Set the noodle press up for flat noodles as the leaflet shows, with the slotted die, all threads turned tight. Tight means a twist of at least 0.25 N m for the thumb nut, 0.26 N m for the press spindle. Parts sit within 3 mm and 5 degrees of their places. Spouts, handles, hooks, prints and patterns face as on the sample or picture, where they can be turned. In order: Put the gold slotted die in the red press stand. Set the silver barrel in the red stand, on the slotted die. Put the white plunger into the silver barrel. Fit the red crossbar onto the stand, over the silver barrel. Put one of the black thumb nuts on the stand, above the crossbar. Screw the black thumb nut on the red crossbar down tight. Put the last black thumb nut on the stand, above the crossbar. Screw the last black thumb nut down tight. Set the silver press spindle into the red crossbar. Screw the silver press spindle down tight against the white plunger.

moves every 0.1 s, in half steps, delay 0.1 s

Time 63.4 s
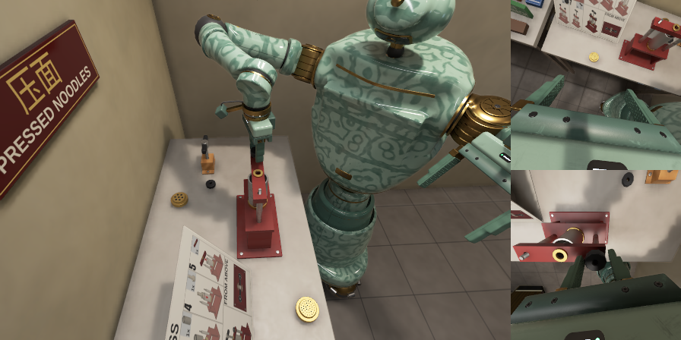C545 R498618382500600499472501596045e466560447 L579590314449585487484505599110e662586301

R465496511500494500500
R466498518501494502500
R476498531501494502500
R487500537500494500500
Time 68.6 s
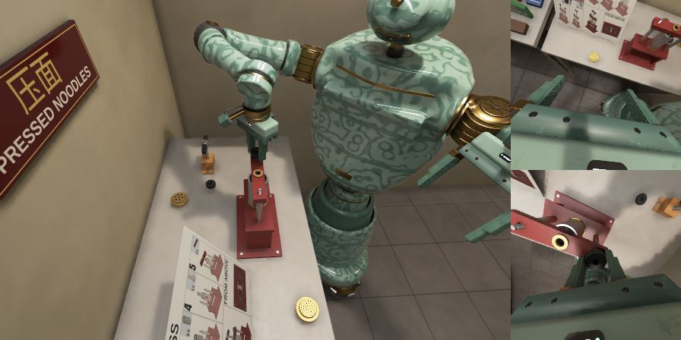C545 R498619381500600499436501577036e465564446 L578590314449585487484505599110e662586301

R501500502500602500500
R501500502502604499500
R501500502502604499500e516460500
R501500502503604500500
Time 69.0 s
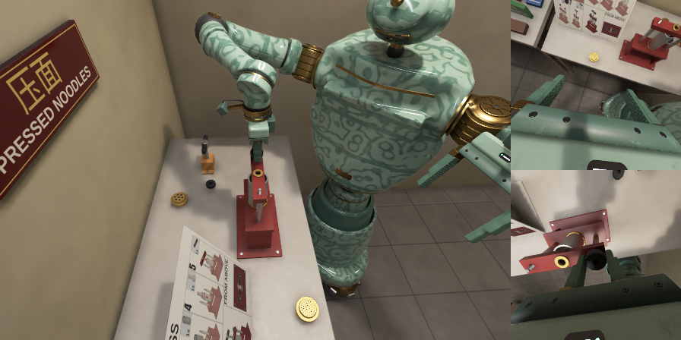C545 R498619381500600499502501600036e466558447 L578590314449585487484505599110e662586301

R501500502503604500500
R501500502503602500500
R501500502502602499500
R501500502502604499500
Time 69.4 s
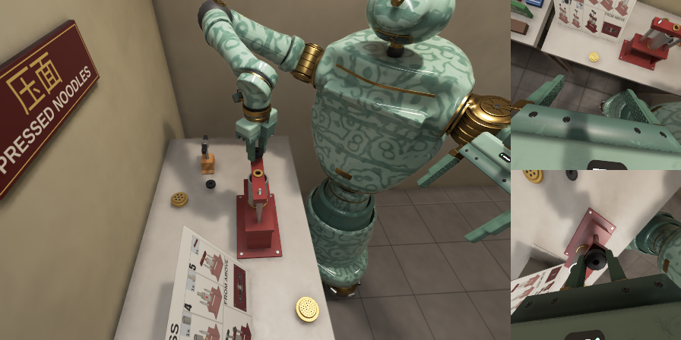C545 R498619381500600499572501570036e470550447 L579590314449585487484505599110e662586301

R501500502502604499500
R501500502502602499500e513480497
R501498502502602499500e503496497
R501498502502604499500e499502498
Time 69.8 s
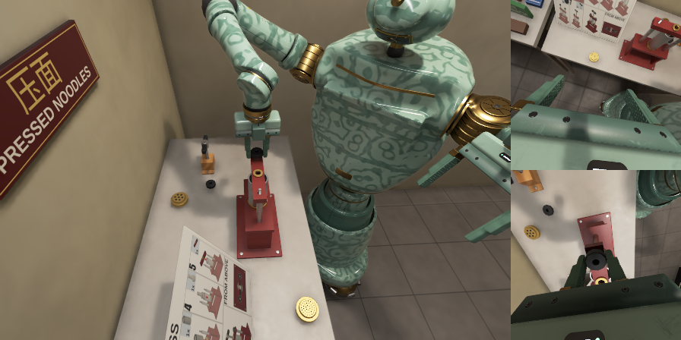C545 R498619381499600499600501499036e473544447 L579590314449585487484505599110e662586301

R501498502502604499500e502498499
R501498502502604499500e502498499
R501498502502604499500e500500500
R501498502502598499500e496506501
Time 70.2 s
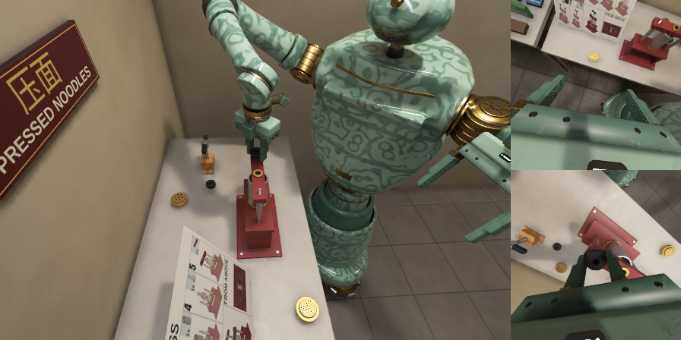C545 R498619381499600499570500429036e474544446 L579590314449585487484505599110e662586300

R501498502502574499500
R501498502500550500500e503496500
R501498502500538500500
R501498502500534500500e500500500
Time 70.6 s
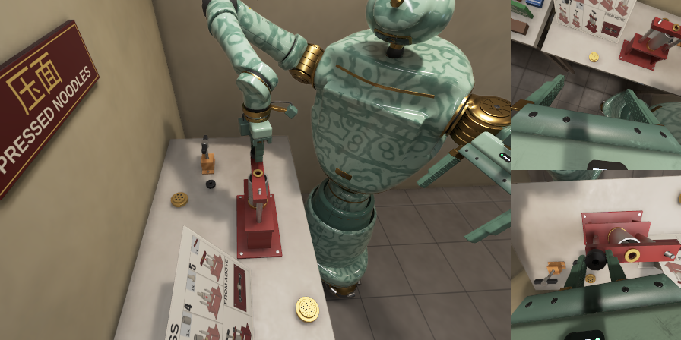C545 R498619381500600499521500402036e474544446 L579590314449585487484505599110e662586300

R501498502500532500500e496506501
R501498502500534500500
R501498502500534500500
R501498502500534500500
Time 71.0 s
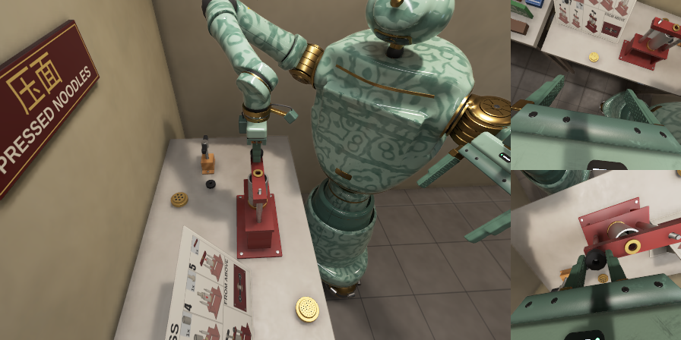C545 R498619381500600499495499400036e474544446 L578590314449585487484505599110e662586300

R501498502500534500500
R501498502500534500500
R501498502500534500500
R501498502500532500500
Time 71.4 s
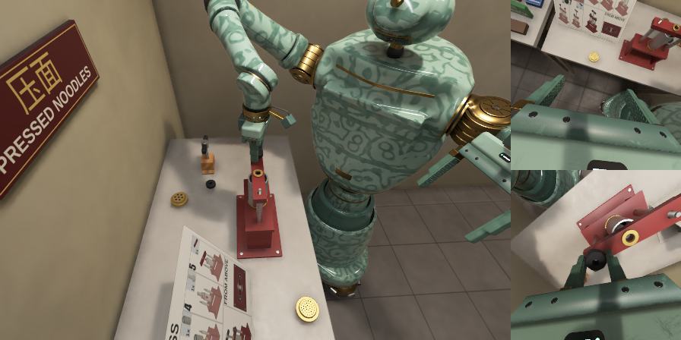C545 R498619381500600499469499405036e476541446 L578590314449585487484505599110e662586300

R501498502500520500500
hold
hold
R501498502500520500500
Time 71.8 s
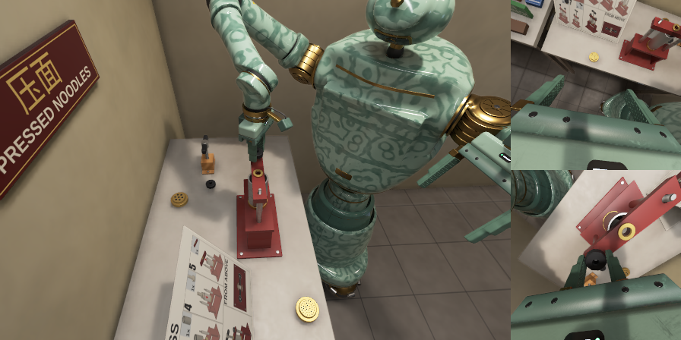C545 R498619381500600499455499411036e477539446 L578590314449585487484505599110e662586300

R501498502500538500500
R501498502500530500500
hold
hold
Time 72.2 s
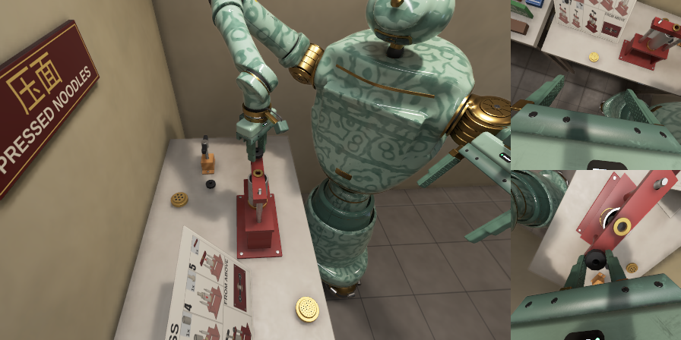C545 R498619381500600499439499421036e478537446 L579590314449585487484505599110e662586300

R501498502500500500510
R501498502500500500507
hold
hold
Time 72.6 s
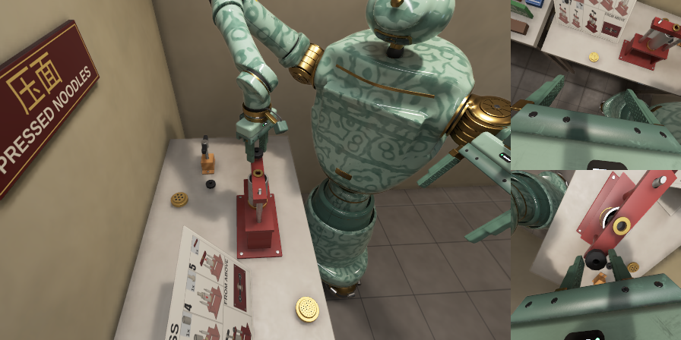C545 R498619381500600499439499421046e479537446 L579590314449585487484505599110e662586300

R500500500500494500500
R500500500500464500500
R501498502500434500500
R500500503500420500500
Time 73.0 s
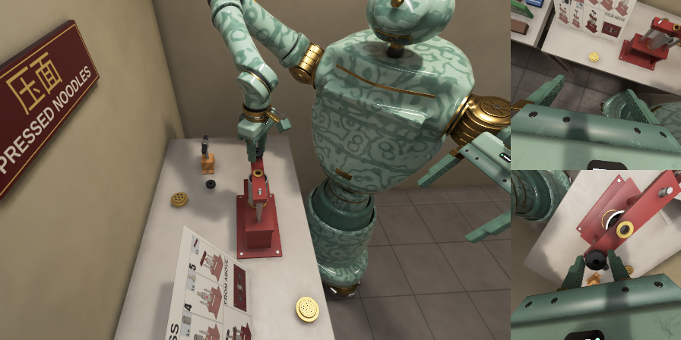C545 R498619381500600499454499411043e478538446 L579590314449585487484505599110e662586300

R498500501500416500500
R500500500500416500500
R500500500500418500500
R501500502500418500500
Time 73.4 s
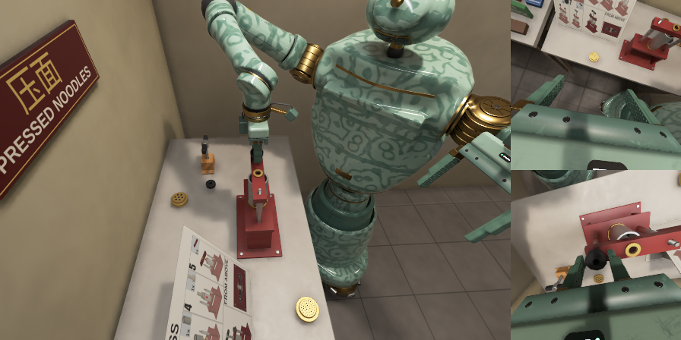C545 R498619381500600499515499401043e473545447 L579590314449585487484505599110e662586300

R501498502500424500486
R500498500500452500500
R500500500
R500500500500498500500
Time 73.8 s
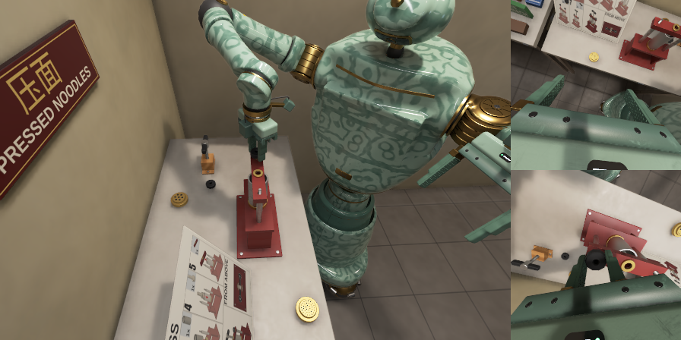C545 R498619381500600500556500417034e470550447 L579590314449585487484505599110e662586300

R500500500500504500500
R500500500500522500495
R500500500500538500500
R498500501500530500500
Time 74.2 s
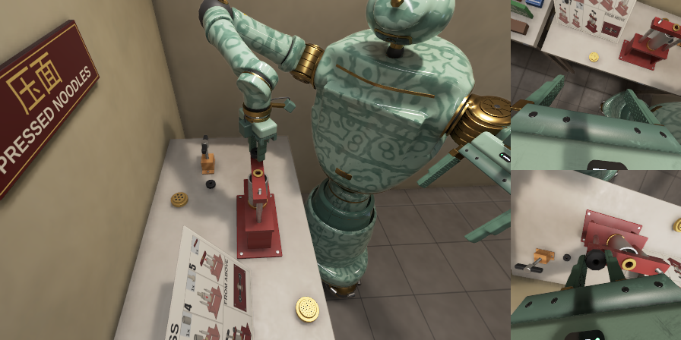C545 R498619381500600499547500412034e470549447 L579590314449585487484505599110e662586300

hold
hold
hold
R500500500500520500500
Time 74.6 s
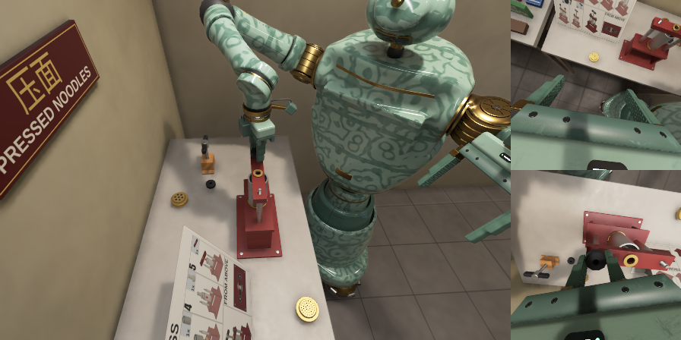C545 R498619381500600499539500408034e471548447 L579590314449585487484505599110e662586300

R500500500500538500500
R500500500500528500500
R498500501500510500500
hold
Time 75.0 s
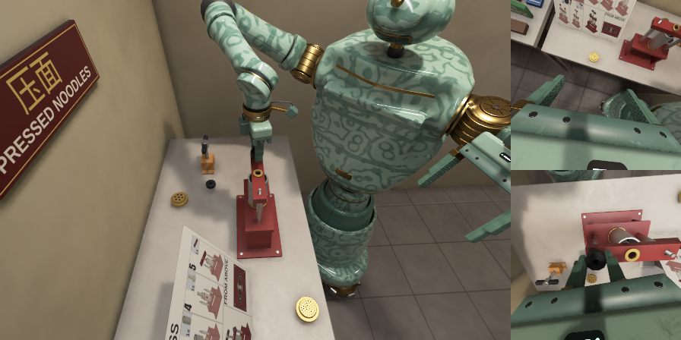C545 R498619381500600499522500402034e472546447 L579590314449585487484505599110e662586300

hold
R500500503500520500500
R500500503500536500500
R500500503500528500500
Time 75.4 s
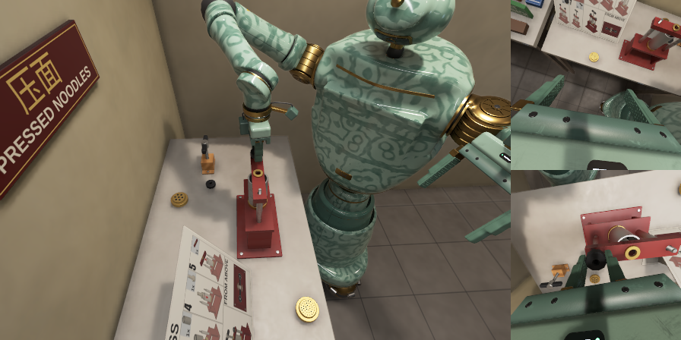C545 R498619381500600499512499401034e472546447 L579590314449585487484505599110e662586300

hold
hold
R498500501500520500500
R498500501500536500500
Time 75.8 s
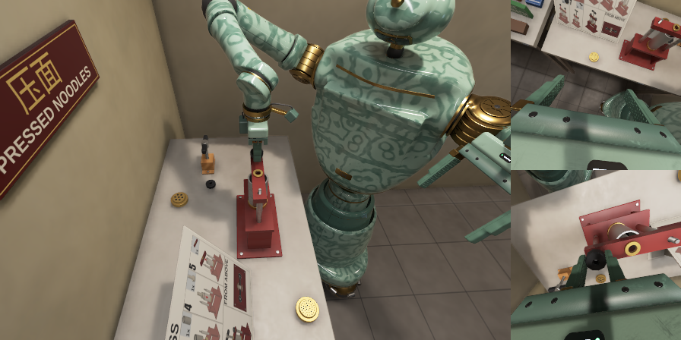C545 R498619381500600499501499400034e473544447 L579590314449585487484505599110e662586300

R498500501500526500500
R500500503500510500500
hold
hold
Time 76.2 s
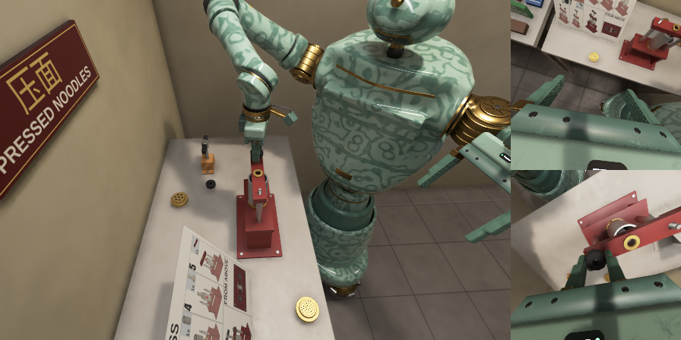C545 R498619381500600499485499401034e474542446 L579590314449585487484505599110e662586300

R500500503500520500500
R500500503500538500500
R500500503500530500500
hold
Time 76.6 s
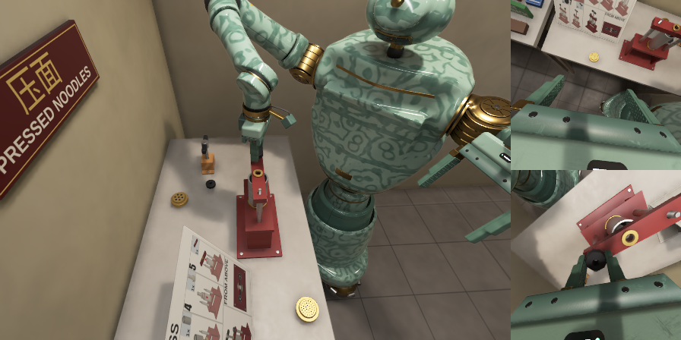C545 R498619381500600499469499405034e475541446 L579590314449585487484505599110e662586300

hold
R500500503500502500512
hold
hold
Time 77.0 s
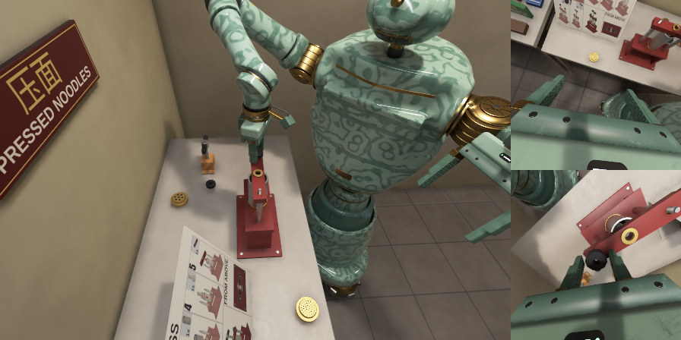C545 R498619381500600499467499406046e476540446 L579590314449585487484505599110e662586300

hold
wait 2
R500476500
R494458502498496501500
R467478517495484507500
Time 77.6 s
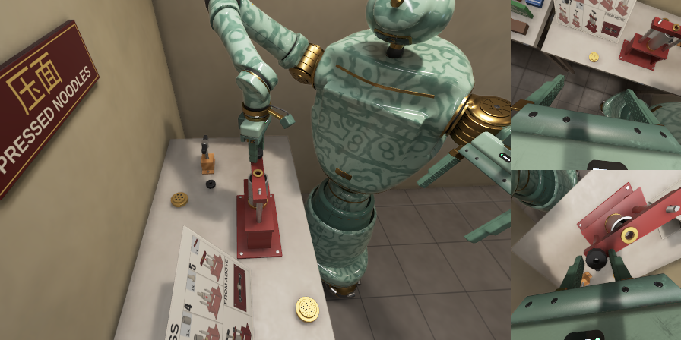C545 R498617381500600499467499406046e476540447 L578590314449585487484505599110e662586300

R441514532490466513500e469546560
R427540535487448522500e453584568
R428552532486436527511
R429556531490430529500
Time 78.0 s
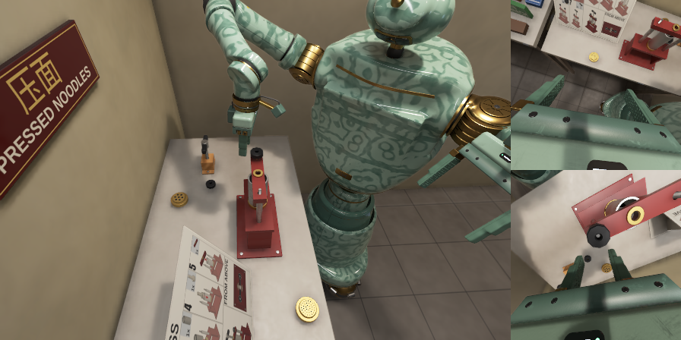C545 R487618387491599492491491401046e471549459 L578590314449585487484505599110e662586300

R431558532496426529500
R432562534503424526500
R434566537511424519500
R440570535519426513500
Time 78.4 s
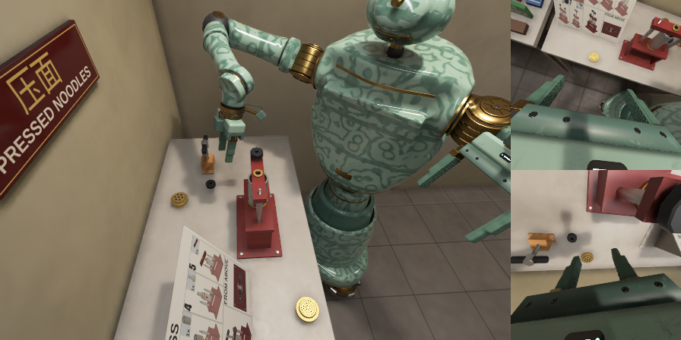C545 R472631394479596480546492411057e467567474 L579590314449585487484505599110e662586301

R447574534524426506500
R455578530527426498500
R462582529526428491500
R474586525525432487500
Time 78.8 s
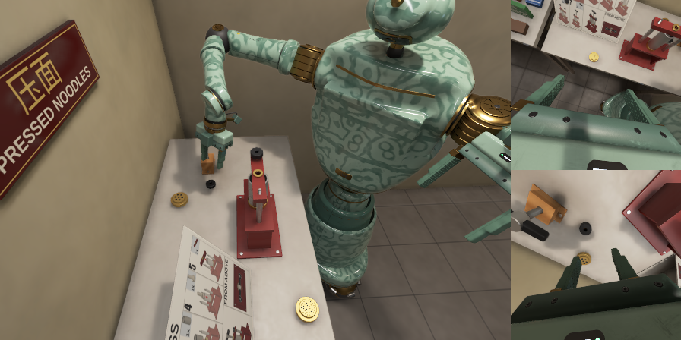C545 R460648401485598487586506449057e467576479 L579590314449585487484505599110e662586301

R483584520524440485500
R491566511515462490500
R497546505506482495500
R500524503
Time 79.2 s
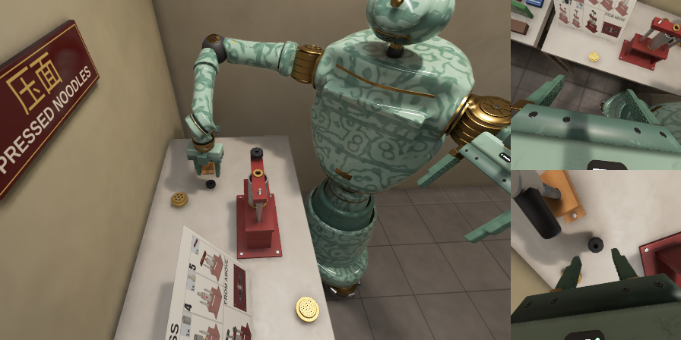C545 R455665405498600500599502489057e464581472 L578590314449585487484505599110e662586301

R500510500500498500500
R500502500
hold
R501500502
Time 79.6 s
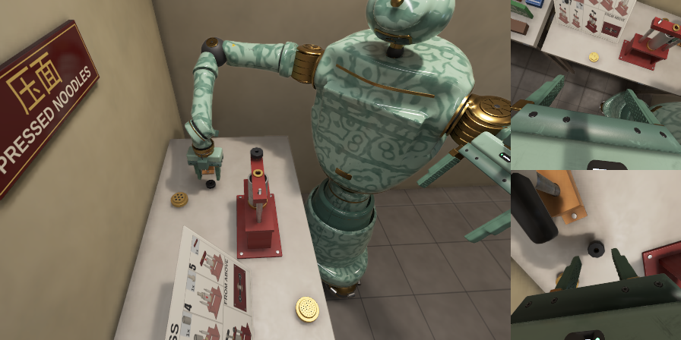C545 R455669406499600500600501493057e464582470 L578590314449585487484505599110e662586301

hold
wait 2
R500514500500506500500
R501528502499512498500
R501534502499510498500
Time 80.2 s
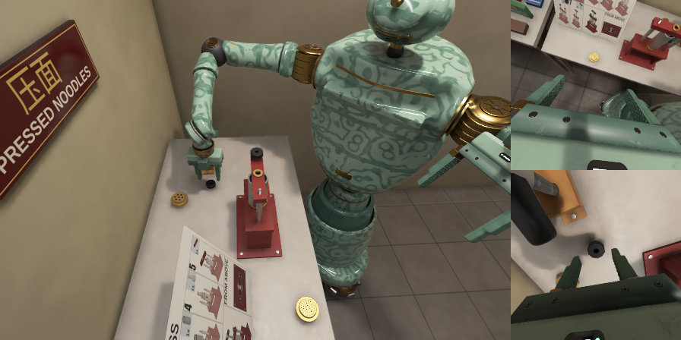C545 R455670406499600500600501491057e464583470 L579590314449585487484505599110e662586301

R500532500498506501500
R500530500
R501526502
R501514502
